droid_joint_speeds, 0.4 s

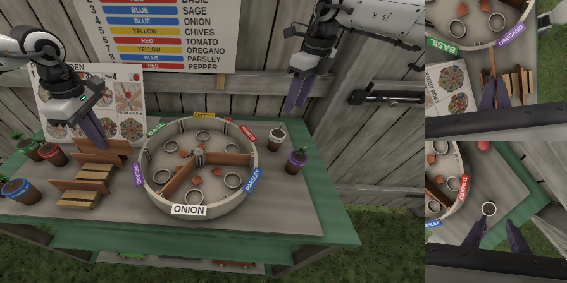R joints 108 34 -110 57 -73 90 -9, 594 -309 200, 0 0 -100, 49 -87 0, 49. L joints 111 44 -115 86 -74 82 -61, 521 279 158, 0 0 -100, -99 15 0, 5. Torso joints 373. Base. Head -5 46. Camera 150 -7 523, 69 -6 -72, -9 -100 0

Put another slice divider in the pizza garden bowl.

[0.00, 0.00, 0.00, 0.00, 0.00, 0.00, 0.00, 0.62, -0.05, -0.52, 0.16, -0.15, 0.11, 0.04, 0.38, 1.00, 0.000, 0.000, 0.000, 0.000, 0.00, 0.00]
